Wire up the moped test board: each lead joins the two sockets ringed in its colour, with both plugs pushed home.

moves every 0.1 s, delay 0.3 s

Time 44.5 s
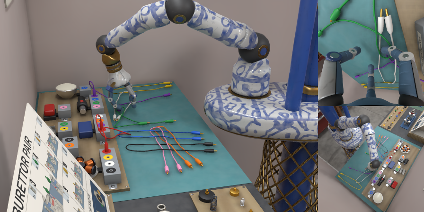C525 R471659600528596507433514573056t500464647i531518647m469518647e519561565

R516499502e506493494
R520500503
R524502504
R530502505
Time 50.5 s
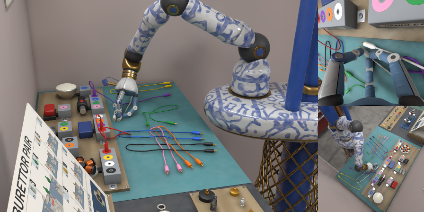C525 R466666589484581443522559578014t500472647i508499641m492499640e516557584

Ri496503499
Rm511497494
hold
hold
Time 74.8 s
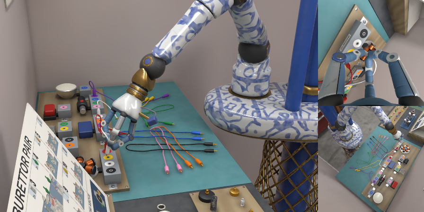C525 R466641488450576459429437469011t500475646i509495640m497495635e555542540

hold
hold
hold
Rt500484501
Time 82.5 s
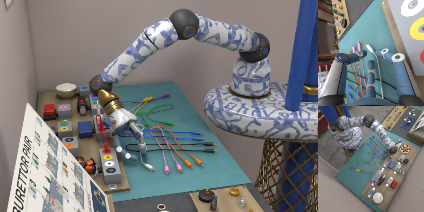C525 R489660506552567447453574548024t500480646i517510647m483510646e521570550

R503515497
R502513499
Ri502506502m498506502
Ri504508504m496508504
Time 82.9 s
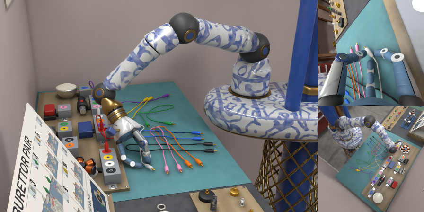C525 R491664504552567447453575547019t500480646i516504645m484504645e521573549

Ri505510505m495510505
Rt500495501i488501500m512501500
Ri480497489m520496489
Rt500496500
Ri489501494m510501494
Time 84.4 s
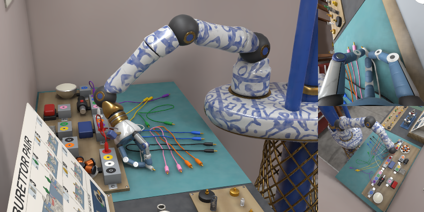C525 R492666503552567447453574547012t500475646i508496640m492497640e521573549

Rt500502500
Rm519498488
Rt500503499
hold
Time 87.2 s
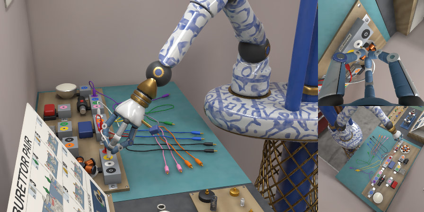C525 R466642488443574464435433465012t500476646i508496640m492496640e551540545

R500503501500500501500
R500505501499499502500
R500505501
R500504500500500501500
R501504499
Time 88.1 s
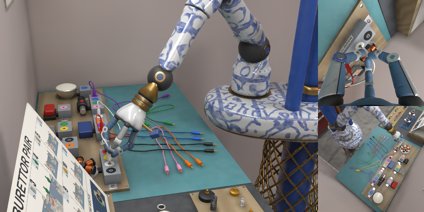C525 R466645488441572464437431465012t500476646i508496640m492496640e546541548

hold
hold
R501505500
R502507500
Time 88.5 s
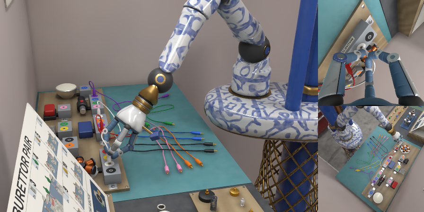C525 R466646488441572464437431465011t500477646i508497640m492497640e545542548

R502508500
R501509501t500498501
R501511501t500497501
R502512501t500498501i481495487m519494487
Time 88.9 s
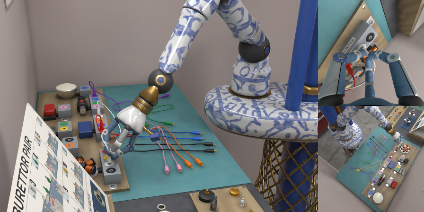C525 R467647488441572464437431465010t500477646i508498640m492498640e544542548

R502513500
R502512500i481495487m519494487
R501512500
hold
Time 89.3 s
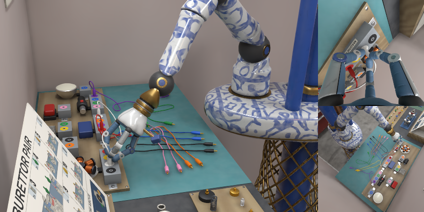C525 R467649489440572464437430465011t500475647i508500640m492500640e543543549

hold
R500507499t500502500i507507506m493507506
R499503499t500505498i503505504m497504504
R498499499t500508497i499502502m501502502
R499496499t500503500i508506503m492506503
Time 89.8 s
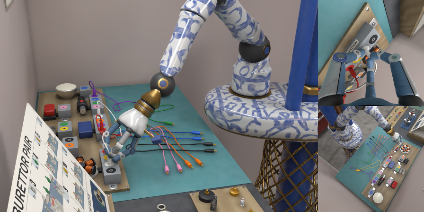C525 R467649489440571464437430465012t500475647i508502641m492502641e542543549

R504495502i507505502m491507503
R508497505i506504502m490507503
R510498507m493505502e498493511
R511498507e498493511
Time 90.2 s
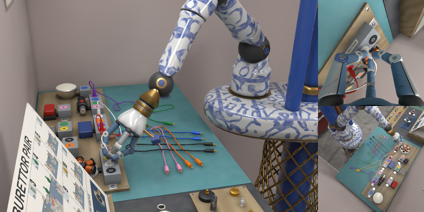C525 R467648489441572464437431465017t500481646i513507645m487507645e544542549

R508499505m501499500e500496506
Rm503497499e501499502
Rm504497499
hold
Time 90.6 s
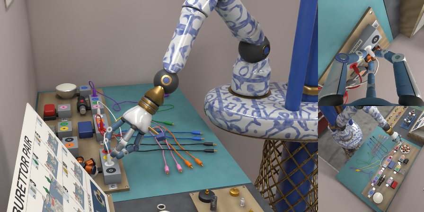C525 R471648492441572464437431465027t500480646i517510646m479513648e544540553

R501498501
R504488503
R510477506498501498500
R519467512492505491500
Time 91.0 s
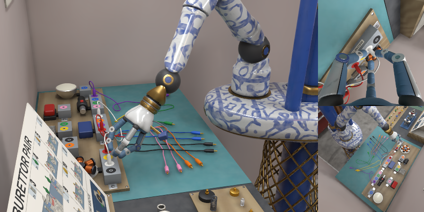C525 R472648492441573464437431465024t500480647i517510646m482510647e544539553

R526465519485510482500
R531472523480515474500
R532483523478518468500
R531493521478519465500e502488534
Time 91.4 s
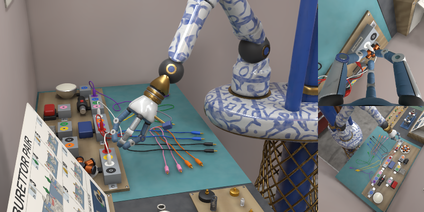C525 R478637495446574461429435473024t500480647i517510646m483510647e552529562

R530500519480519463500e499494524
R529506518484520462500e497498513
R529511517487520460500
R528515516490519459500
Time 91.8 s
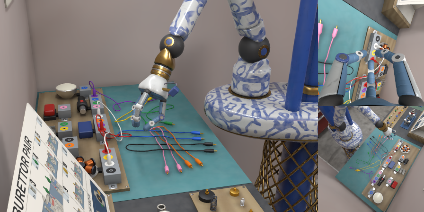C525 R492631504470580448405471511024t500480647i517510646m483510647e554524576

R526519515493519458500
R526523513496519458500
R526528511499518458500
R525535507501516459500
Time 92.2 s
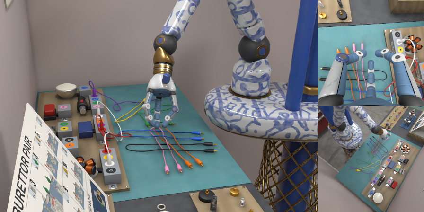C525 R505636511499578438413530538024t500480646i517510646m483510647e549526578

R523539503503513463500
R516533499503508477500
R509523497
R504512498
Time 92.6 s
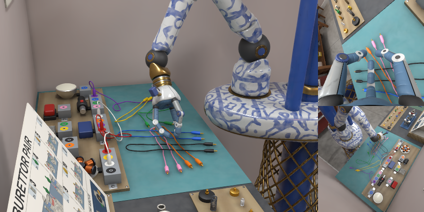C525 R516649515528570434457571556024t500480646i517510646m483510647e533537575

hold
hold
hold
R506506492505500503500
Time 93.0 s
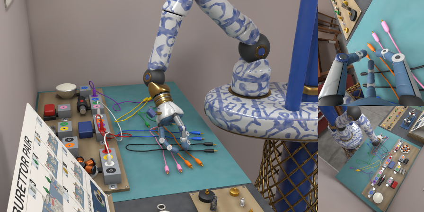C525 R520657514535567434469575559024t500480646i517510646m483510647e529542574

R512512485510500505500
R512514485508500504500
R507512489
R503512494
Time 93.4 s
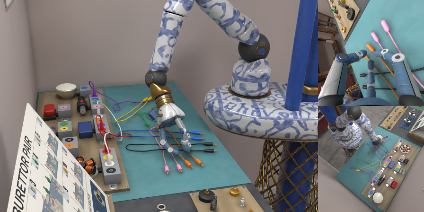C525 R522660511532572439466569564024t500480646i517510646m483510647e531541570

R502512497
R501510499
Ri502506503m498506502
Ri503507504m497507503
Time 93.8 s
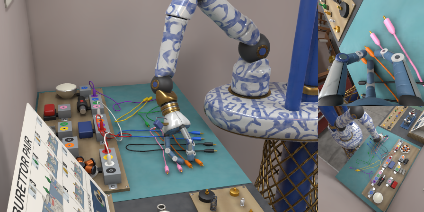C525 R524664508531574441466567566019t500480646i516505644m484505645e530544567

Ri504508504m496508503
Ri505510504m496509504
Rt500493500i486498497m514498497
Ri480495489m519495490
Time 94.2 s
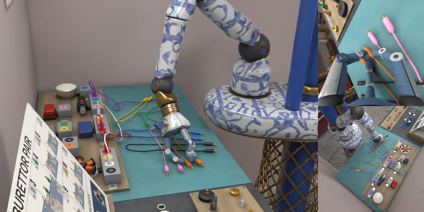C525 R524665508531574441465567566018t500480646i515503644m484503644e529544567

Ri482496490m517496491
Ri489500494m510501495
R501501499i488501495m511502496
Ri487500494
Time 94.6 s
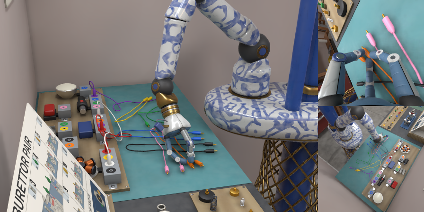C525 R524666508531574441466567566013t500474646i508499641m491499641e529545567

Ri487499494m510502496
hold
Ri486498493
hold
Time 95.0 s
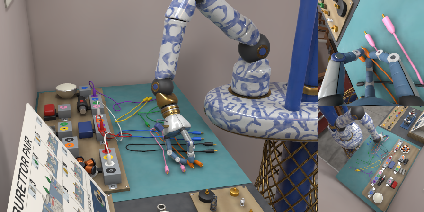C525 R524666508531574441466567566013t500474646i508499642m491500642e529545567

hold
R498491501
R494478504500499501500
R486467511500497509500
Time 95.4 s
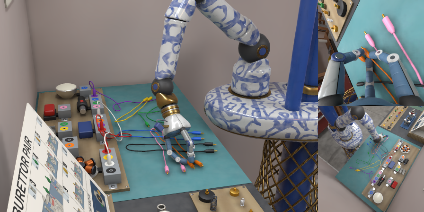C525 R524666508531574441466567566013t500474646i508499642m491500642e529545567

R477461519499493518500
R469461525500490526500
R463465529502487530500
R460470530505485533500
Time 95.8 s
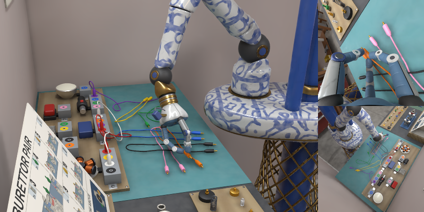C525 R518654512524578442454562564013t500473646i507499642m490501642e538535572

R459474531507483535500
R459478531510482536500
R458481532513482535500
R457484531516483534500
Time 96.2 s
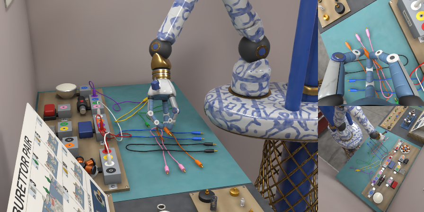C525 R501640525496585448419528552013t500473646i507499642m490501642e551524579

R456487531518483533500
R457490531519484530500
R458494530520486527500
R457500530521487524500
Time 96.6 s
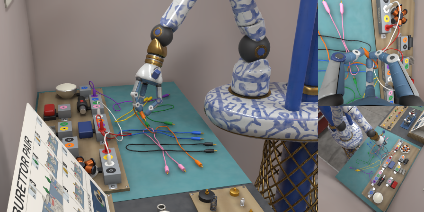C525 R482633539464585462408474528013t500473646i507499642m490501643e556521584

R454505530522488522500e471514524
R455513527518490518500e463521524
R461523522514494514500e460525521
R473526513508497508500
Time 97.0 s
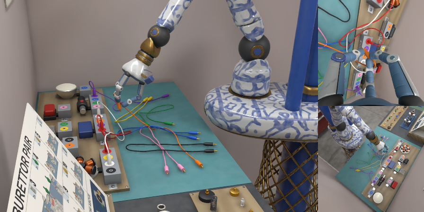C525 R462632552441577477421438497013t500473646i507499642m490501643e549524592

R485523505503499503500
R495514501
R499506500
hold
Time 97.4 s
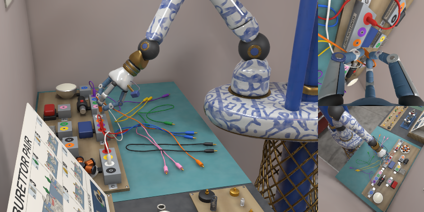C525 R450641559432572483430430483013t500473646i507499642m490501643e535533598

hold
hold
hold
R501503502498500502500
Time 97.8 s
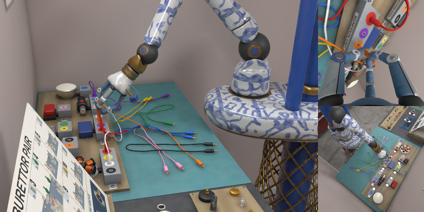C525 R449643559432571483431430483013t500473646i507499642m490501643e534534598

R502505502496500504500
R501505502496500503500
R501504500
R500504500
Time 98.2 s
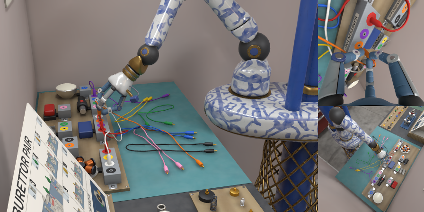C525 R450644560430569482432428485013t500473646i507499642m490501643e532536602

R500505500
R500505500
R501505500
hold
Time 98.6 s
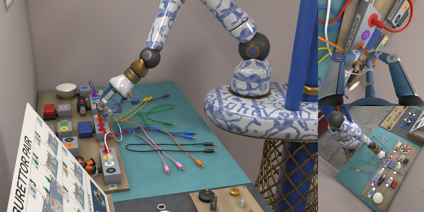C525 R450646560430568480433427486013t500473646i507499642m490501643e531538605

hold
hold
R500504500
R501507500
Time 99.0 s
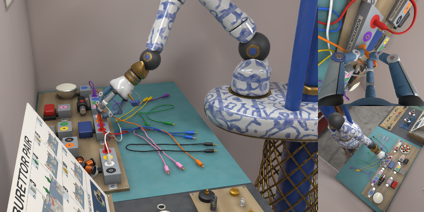C525 R450647560430568480433427486013t500473646i506500642m489503643e530539605

R501509500
R501509500
R501510501
R501511501m512495494
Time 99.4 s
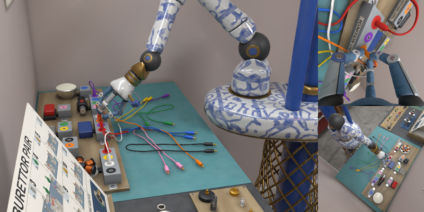C525 R450648560429568480433427486014t500473646i506501642m489504643e529540605

R501512501i488493492
R501513501m512494494
hold
Rt500495502
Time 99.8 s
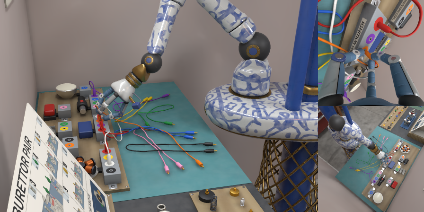C525 R451649560429567480434426486016t500474646i506505642m489508644e528541606

Rt500492503
hold
Rt500500501i507504504m494502503
R498505500t500502501
R497500500t500502501
R498495500i507504502m496500501
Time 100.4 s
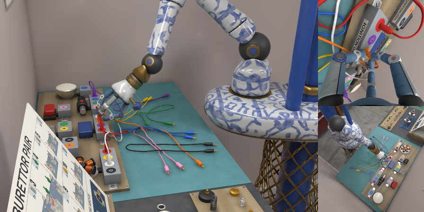C525 R451650560429568480434426486014t500478645i507505642m489508644e528542606

R501494501t500500501
R504496502m496502501
R508498503
R512498503m497502501
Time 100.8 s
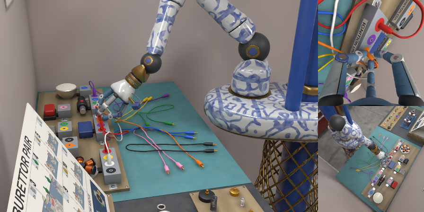C525 R451649560430568480433427486022t500480646i516509646m484509646e529541606

R513498504
R509499502m501500500
hold
hold
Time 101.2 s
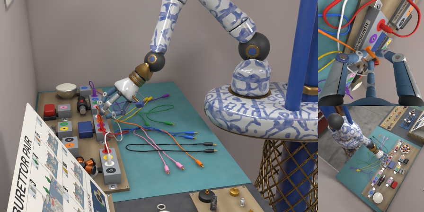C525 R455649561430568480433427486025t500480647i518510647m481510647e531539607

hold
hold
Re502496489
Re505492475
Re506490469
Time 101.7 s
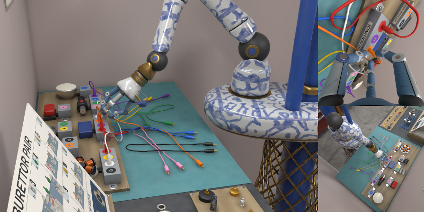C525 R456648561430568480433427486024t500480647i518510647m483510647e531538607

R500500500e506492468
Re506493469
Re506495469
R501497501e508494472
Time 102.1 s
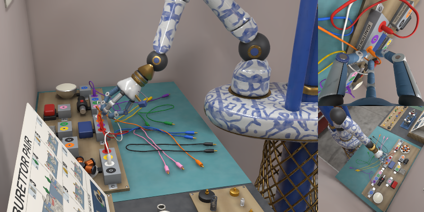C525 R456648561430568480433427486024t500480647i518510647m483510647e533535596

R505488503e515490483
R510478507502500499500e525483495
R517468516508499496500e539475498
R521465525516497492500
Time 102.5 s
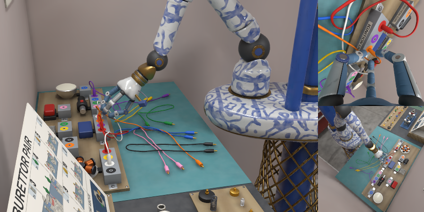C525 R457646562430568480433427486024t500480647i518510647m483510647e538532586

R522473531522496487500
R520484533525494484500
R518491535528492480500e517498470
R517497539530491476500
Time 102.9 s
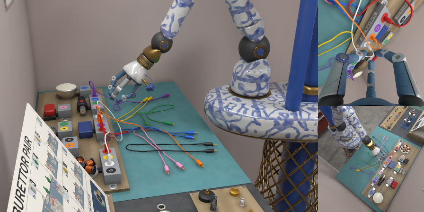C525 R465634572438578492427439470024t500480647i518510647m483510647e555522583

R516503543531491473500
R515509542530489471500
R514513540527489468500
R513518539524489466500
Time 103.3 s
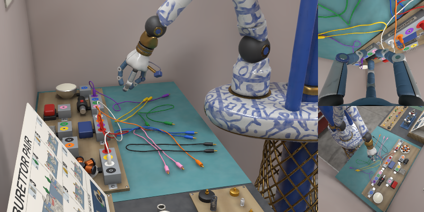C525 R474633588465591521420482443024t500480647i518510647m483510647e558523573

R513524540522489464500
R513529541519490462500
R513533539515492464500e449551491
R512537535511494469500e454553495
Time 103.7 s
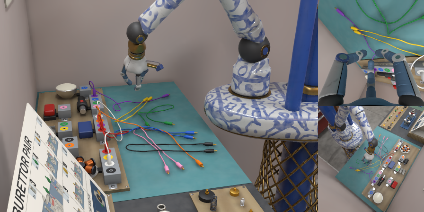C525 R480640606502586551437541434024t500480647i518510647m483510647e541534567

R510534527507497478500
R507526517503499490500
R504516509
hold
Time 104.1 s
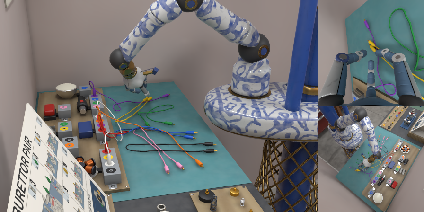C525 R486654622532568566469574440024t500480647i518510647m483510647e522554565

hold
R500500499
hold
R500500500
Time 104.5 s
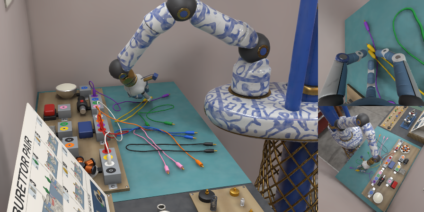C525 R487658624533567567471575440024t500480647i518510647m483510647e520557565

R500499500498499500500
R502499499488497498500
R504500498477495496500
R505502499472498495500
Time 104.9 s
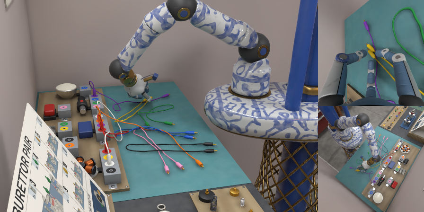C525 R487658624533567566471574439024t500480647i518510647m483510647e520557565

R504505500473501494500
R501508500482502495500
R501509500
R501507499
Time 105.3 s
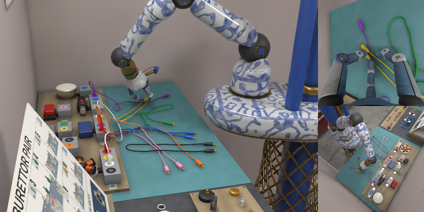C525 R489659623537584541478550417024t500480647i518510647m483510647e521549582

R503504499
R507502498
R511500497
R513500496
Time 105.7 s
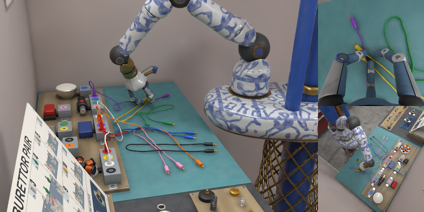C525 R489662622539585535478545414024t500480647i518510647m483510647e520550585

R513500496
R513500496
R512500496
R508500498
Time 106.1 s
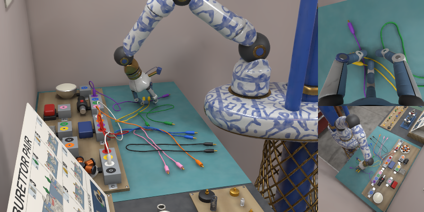C525 R494662621539585535478545414024t500480647i518510647m483509646e522548584

hold
Rm500501500
hold
hold
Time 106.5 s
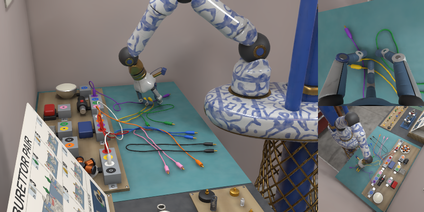C525 R498662620539585535478545414024t500480647i518510647m483510646e523546583

hold
R499496501501493503500
R499492503502484506500
R499489508502473509500
